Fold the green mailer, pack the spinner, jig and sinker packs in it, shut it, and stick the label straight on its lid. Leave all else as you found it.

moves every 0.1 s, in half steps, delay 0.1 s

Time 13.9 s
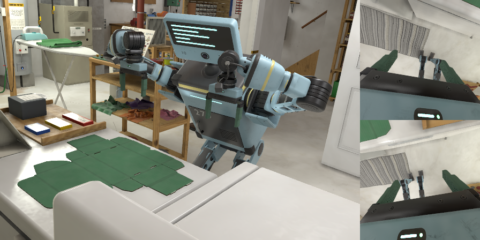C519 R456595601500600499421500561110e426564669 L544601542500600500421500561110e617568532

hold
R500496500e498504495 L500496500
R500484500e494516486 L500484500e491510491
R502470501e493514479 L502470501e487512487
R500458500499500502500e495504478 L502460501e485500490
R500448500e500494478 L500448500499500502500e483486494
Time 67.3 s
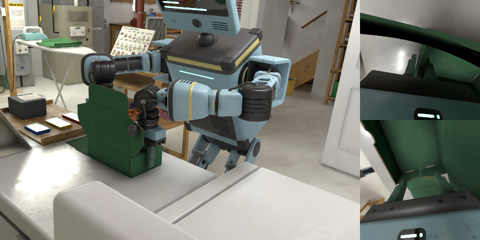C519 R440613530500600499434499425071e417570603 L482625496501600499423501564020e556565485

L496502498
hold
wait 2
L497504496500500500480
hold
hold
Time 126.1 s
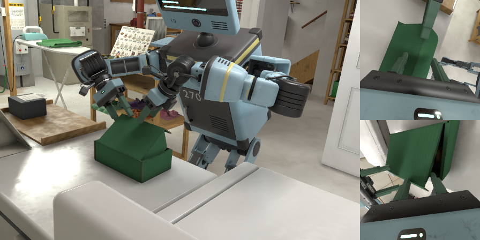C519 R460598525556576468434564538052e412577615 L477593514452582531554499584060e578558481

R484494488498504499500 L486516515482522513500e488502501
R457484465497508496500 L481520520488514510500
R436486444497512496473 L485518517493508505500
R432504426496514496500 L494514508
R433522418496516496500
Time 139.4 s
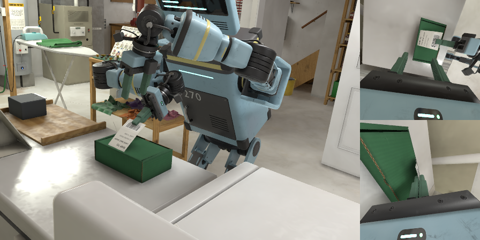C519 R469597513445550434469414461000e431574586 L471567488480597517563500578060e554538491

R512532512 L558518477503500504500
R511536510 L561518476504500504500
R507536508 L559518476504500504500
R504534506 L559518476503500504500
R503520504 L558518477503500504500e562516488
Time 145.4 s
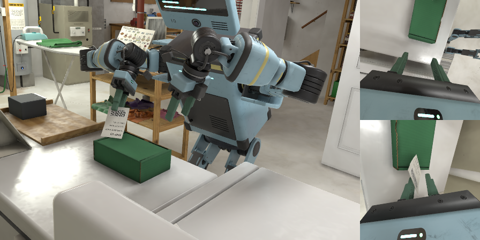C519 R451593531481580443480440422021e410566616 L502577476474594521562500578060e588548482

R504506506489478508500
hold
hold
hold
R500500500500500500486
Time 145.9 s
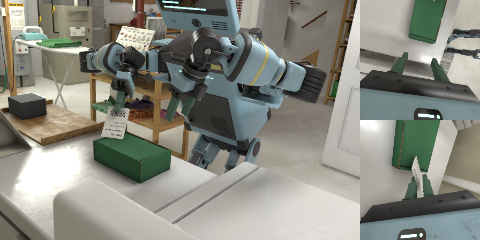C519 R451594532485576437492435424014e408569622 L502577476474594521562500578060e588548482

R500500500
hold
hold
hold
hold
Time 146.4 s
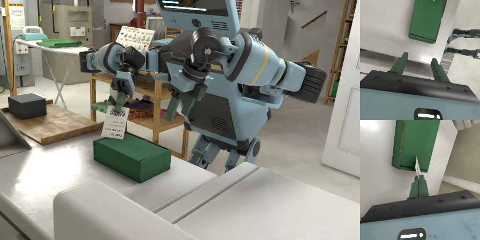C519 R451594532485576437493435424000e408569622 L502577476474594521562500578060e588548482

R509478491493508501500 L475492510500500500460
R516462481487518503500e511476463 L448484519499502497460
R520470468485526504500 L437482524497502496460
R524488456482530505500 L437482524496500496460
R528500449479532505500 L439482524e440476513
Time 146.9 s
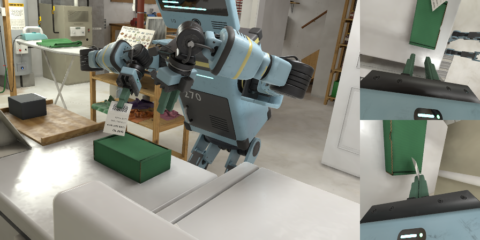C519 R455589527474569433483428432000e411566615 L492574480476595520563500578020e579546483

R528502449479532505500 L439482524497500496500
R528504452479530505500 L439482524497500496500
R529508454479530505500 L437482523497502496500
R531514460482528505500 L439482524496502498500
R530518466485522504500 L443484521496500498500
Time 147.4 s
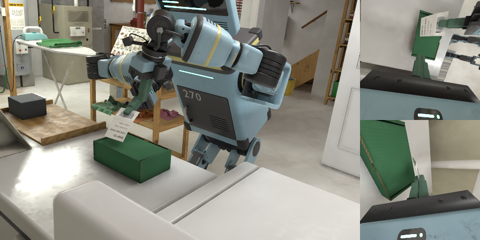C519 R463590513451555432471416454000e423568594 L475569486479596518564499577000e561540487

R520512481490512502500 L464490514
R507506495
hold
hold
hold
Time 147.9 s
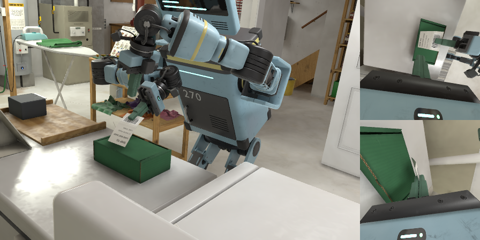C519 R466592510445550433468413461000e430571587 L469567488480597516563500577000e552539491

L500500500
R501508498502504501500
R501522498503508504500
R502530501504508504500 L493522505
R505526507 L478560518504500502500e496524494
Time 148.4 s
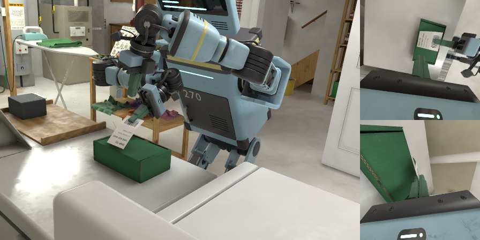C519 R466595510442550435468413461000e431571585 L469567488480597516563500577000e552539491

R510522512500502500500 L466588528504500504500e494538490
R511524514 L465594530504500506500e496546489
R511528514 L470596530504500506500e494548490
R510534512 L474596530504500504500
R509536509 L480592528504498504500
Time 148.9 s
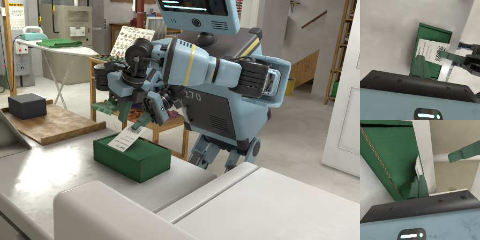C519 R469602513441550437468413461000e433575585 L461591496476595520563500577000e551548489

R505536507e504514500 L487584527504500504500
R504528504 L495560520503500504500
L498526508
R500504500
R500500500
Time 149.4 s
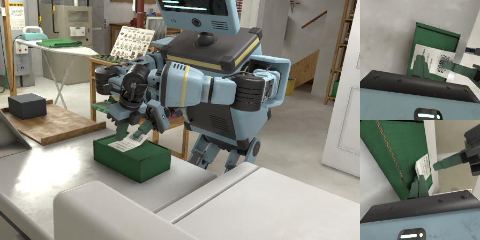C519 R470609514441550437468413461000e433579585 L458606501474594522563500577000e550558488

L500500500
L500510500
L502526501
L502536501
L502532501
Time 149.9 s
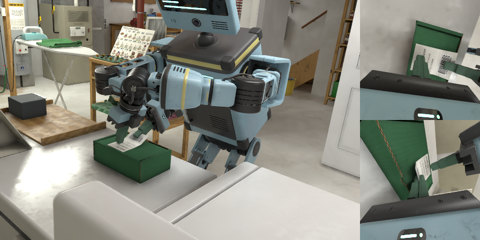C519 R470609514441550437468413461000e433579585 L459610501474594522563500577000e550560487

R498498499500500500512 L500518500
R497492496 L500512500
R497492496
R497496496
R504494504
